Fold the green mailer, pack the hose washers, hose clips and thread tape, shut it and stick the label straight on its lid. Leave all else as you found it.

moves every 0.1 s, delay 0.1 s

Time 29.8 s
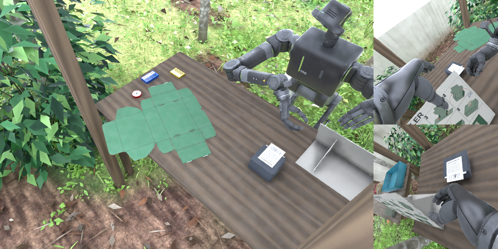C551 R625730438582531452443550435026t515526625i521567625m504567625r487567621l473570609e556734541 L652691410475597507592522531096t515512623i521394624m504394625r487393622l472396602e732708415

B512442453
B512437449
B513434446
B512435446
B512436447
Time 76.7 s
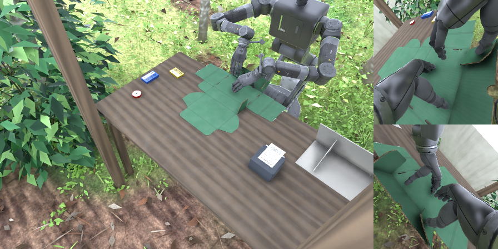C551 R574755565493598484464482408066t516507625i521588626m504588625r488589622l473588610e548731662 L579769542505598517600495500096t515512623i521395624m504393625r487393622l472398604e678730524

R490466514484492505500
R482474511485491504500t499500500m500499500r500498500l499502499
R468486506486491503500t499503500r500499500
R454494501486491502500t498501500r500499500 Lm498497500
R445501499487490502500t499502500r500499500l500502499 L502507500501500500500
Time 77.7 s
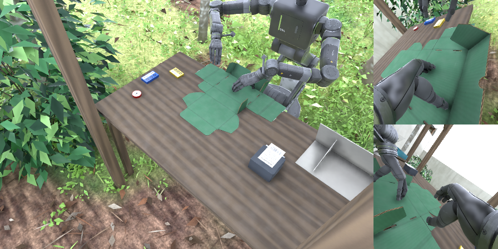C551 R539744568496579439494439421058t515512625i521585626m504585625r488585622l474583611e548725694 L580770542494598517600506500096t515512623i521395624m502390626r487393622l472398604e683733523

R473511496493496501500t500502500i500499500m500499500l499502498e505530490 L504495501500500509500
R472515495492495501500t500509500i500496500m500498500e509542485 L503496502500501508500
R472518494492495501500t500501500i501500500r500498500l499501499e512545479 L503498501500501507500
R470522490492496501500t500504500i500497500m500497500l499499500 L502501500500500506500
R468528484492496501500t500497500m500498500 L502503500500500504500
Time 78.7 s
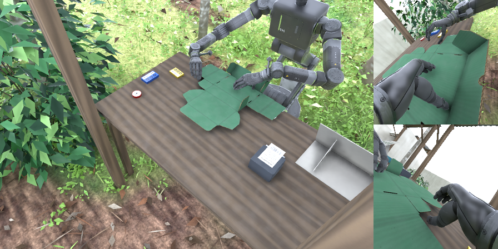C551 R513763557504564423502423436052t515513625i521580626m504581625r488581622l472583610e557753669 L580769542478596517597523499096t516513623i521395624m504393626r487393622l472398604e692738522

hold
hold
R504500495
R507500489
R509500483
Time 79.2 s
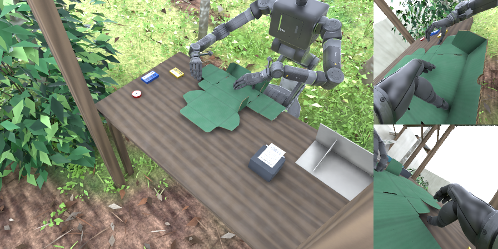C551 R513763556503564424502424436052t515513625i521580626m504581625r488581622l472583610e557753668 L580768542478596517597523499096t515512623i521395624m504393626r487393622l472398604e692738522

R509500481 L501502500500500500500
R509500482 L500503500500500496500
R509499485 L499503500501500491500
R506499491e500498493 L497503500501500486500t499497501
R504498496t503502500e498496497 L496503500500500483500
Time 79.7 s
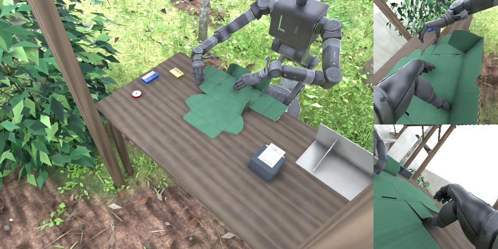C551 R517764548503565424502424435053t513512625i521580626m504581625r488581622l472583610e558754662 L580769542487598518599513499096t515514622i521395624m504393626r487393622l472398604e689736522

R506490496503498501500e494490498 L496501501500500484500
R511482492506496501500e491483495 L497500501500500487500
R517477485509495501500e488475490 L500502501500500492500t501501500
R522478478512494501500t504503500
R525483474514494501500
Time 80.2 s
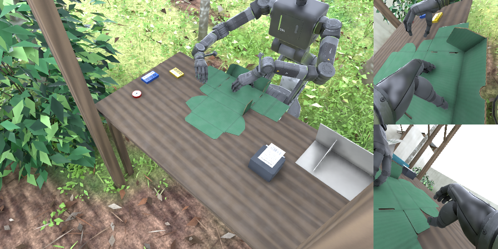C551 R522757543506572430507430429053t515513625i521580626m504581625r488581622l472583610e554747660 L579769542507598517600493499096t515512623i521395624m504394625r487393622l472398603e677730524

R524490474515494502500t500501500
R523499474516496502500t499500500
R523506474516499503500
R521514476515502503500
R519520478513504503500t500499500
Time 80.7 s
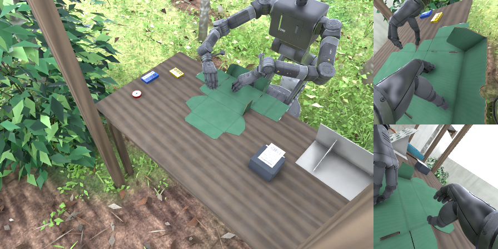C551 R533756531508587451514450414051t515514624i521580626m504581625r488581622l472583610e553733646 L579769542506598517600494499096t515512623i521395624m504393625r487393622l472398603e677730524

R514521483510506502500e507490480 Lm499500501
R509518489507507501500
R504511496504505500500
hold
hold
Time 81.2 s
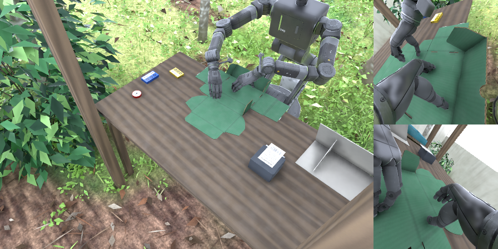C551 R538767524503594466507466406052t515513624i521580626m504581625r488581622l472583610e556728637 L579769542506598517600494499096t516512623i521395624m504393625r487393622l472398603e677730524

hold
R500499500
R500498501500499501500t500501500m500499500
R500493503499497504500
R499487506498493507500t500502500i500498500m500498500r500498500l500499500
R497484509498490509500t500504500i500497500l500498500
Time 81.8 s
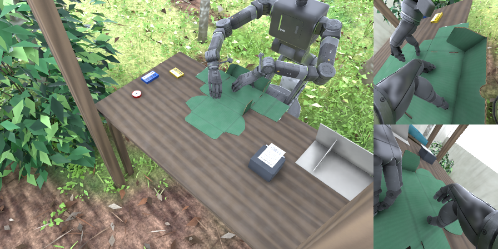C551 R538766524501594466509466407051t515514624i521580626m504580625r488581622l472583610e555728637 L579769542506598517600494499096t516512623i521395624m504394625r487393622l472398603e677730524

R497484511499488510500t500502500m500498500l500499500 L501504501
R496487513500486511500t500503500i500498500r500498500l500497500 L501498500500502498500
R496491513502486512500t500508499i500495499m500497499r500495500l500495500 L500493499500505499500m499500501
R495493514502486512500t499500500i500499500m500499500r500496500l500497500 L497491498501510501500
R495494514502486512500t500506499i500496499m500497499r500494500l500495500 L496491497501514504500m500501500
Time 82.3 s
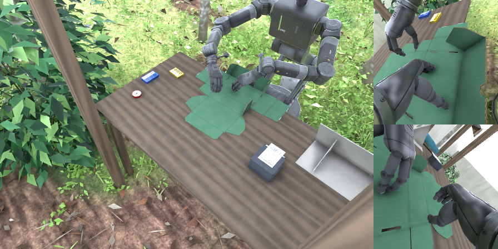C551 R536759530491593464535469412043t515519624i521576625m504577625r488577622l472579610e553726641 L579768542508598517600493496096t516512623i521395624m504393626r487393622l472398603e677730524

R494498515501486511500t500500501i500498500m500499500r500498500l500499500 L496496496501516505500
R493500516501486511500t500503500i500495500m500496500r500495500l500496500 L496501495501517505500m501500499
R491503516500487510500t500503501m500496501r500495500l500496500 L496505496501515504500
R490505515500489509500t500505500i500496500m500494500r500495500 L497507497500511504500
R490506513500491508500t500505500i500496500r500495500l500496500 L499509498500507502500
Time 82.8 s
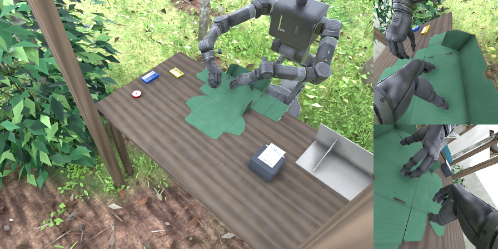C551 R531759537481591462561481423034t515523625i521570625m504573625r488570622l472573610e552725643 L576767539505598517595500469096t515512623i521395624m504394625r487393622l472398603e673731526

R491505511500494506500t500505500i500496500m500495500l500495500 L501509499500503501500
R494503506t500504500i500496500m500496500l500495500 L501505500
Ri500497500m500496500
Rt500504499m500499500
R501499501t500501500m500499500
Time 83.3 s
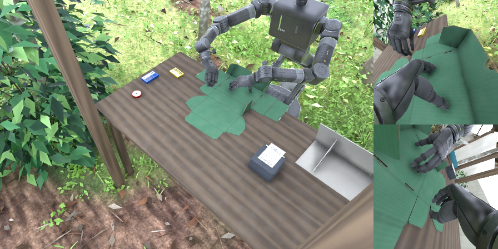C551 R527761541477589460569486429020t515529625i521564625m504565625r488565622l472566610e552726645 L576770539503599517593503463096t515512623i521395624m504394625r487393622l472398603e672733527

R501499501500500501500m500499500 Lm499499501
Rt500499500
hold
Lm499499500
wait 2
R502499500
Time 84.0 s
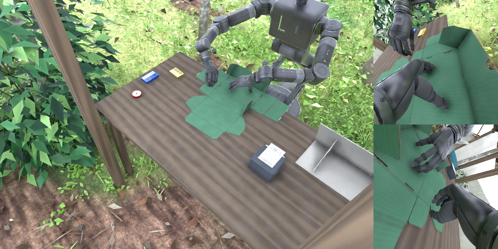C551 R527761541477589460569487429018t515530624i521564625m504564625r488565622l472566610e551726645 L576770539503599517593503463096t516512623i521395624m504394626r487393622l472398603e672733527

Lm499498500
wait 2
L501503500
L501505500
L501508501
L501511501t499500500
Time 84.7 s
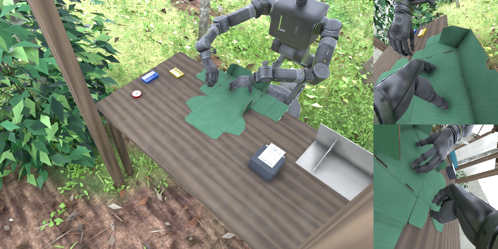C551 R528761541477589460569487429018t515530624i521564625m504564625r488565622l472566610e552726645 L576770539503599517593504463096t516512623i521395624m504394625r487393622l472398603e672734527

L502512501
R500500500 Lm498497500
hold
Lt499498501
L502511500
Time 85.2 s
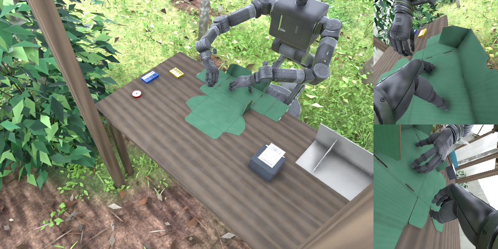C551 R528761541477589460569487429018t515530624i521564625m504564625r488565622l472566610e552726644 L575771539502599517593505463096t516513623i521395624m505395625r487393622l472397603e672734527

R501499498500499500500r500496500l500497500 L502512500
R503498495500498499500t500506499i500497500m500499500 L502514500m497496501
R504498492500497499500t500502500i500498500m500498500r500498500l500497500 L502515500
R504499490500496500500t500504500i500495500m500496500r500496500l500496500 L502516500
R503499490500497500500i500495500m500496500r500495500l500494500 Lt498497501
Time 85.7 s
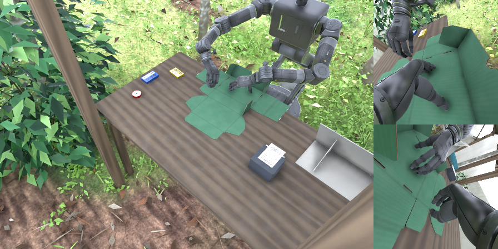C551 R529761539479589460571486431014t515533624i521562625m504563625r488561622l472563610e553726641 L575771539501599517593505463096t516513623i521395624m505395625r487393622l472397603e672734528

R503499490500497500500t500503500i500495500m500495500r500495500l500494500
R502499492500497500500t500504500i500495500m500495500r500495500l500494499 Lm496495500
Ri500495500m500495500r500495500l500495499 Lt497496501m496494500
Rt500504500i500495500m500495500r500495500
Rt500504500i500496500m500495500
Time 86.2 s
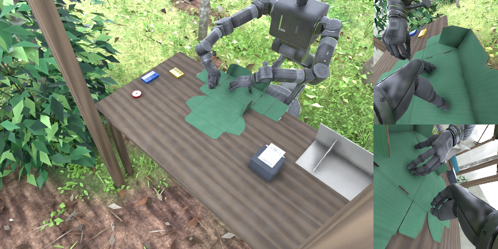C551 R530761535481589459575486435001t515538624i521554626m504555625r488553622l472554609e556724635 L575771539501599517593505463096t516514623i521395624m505395625r487393622l472397603e672734528

Rt500504500 Lt497495501
Rt500502499i500497499m500499500 L502517500
Rt501512496i499492497m500497499 Lm496494501
R499500499t501514494i499491496m500496498 Lt497494502
R498500499t500505499i500496499m500499500
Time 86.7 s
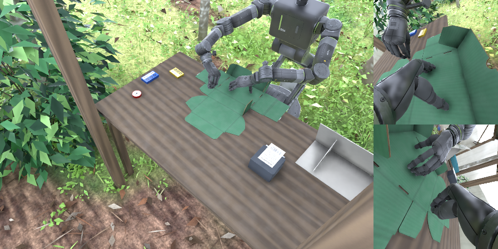C551 R530761535481589459574486435000t515541624i521551626m504551625r488551622l472553609e556724635 L575771539502599517593505463096t515514622i521395624m504394625r487393622l472397603e672734528

Rt501502499i500497499 Lt497494502m496494500
hold
Lt497494502
R500500500t501504499 Lm496494500
R503497504497501503500e491502518
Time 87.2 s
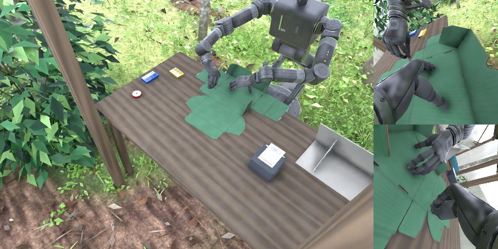C551 R530761535481589459574486435000t514540624i521549625m504550625r488551622l472553609e556724634 L575771539501599517593505463096t516513623i521395624m504393625r487393622l472397603e672734528

R507495509493502506500i501500500e483508535
R511493514490502509500 Lt496493502
R513494515488502510500i500501500 Lm496496500
R514494516487502511500
R515498517487502510500t500504499
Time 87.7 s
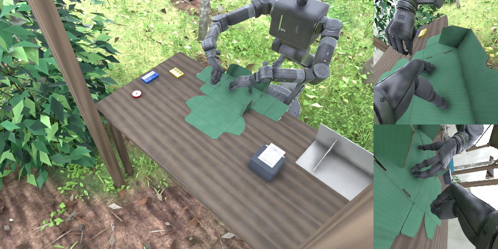C551 R534758540467578447574487434000t514540624i521549625m504550625r488551622l472553609e550728651 L575771539501599517593505463096t515513623i521395624m504392625r487393622l472397603e672734528

R516500517491501507500 Lt496493502
R516503517495500503500 Lm497497500
R516505516501500499500
R515508516505501496500e497495513
R513508511507504494500 Lt497492502m497498500
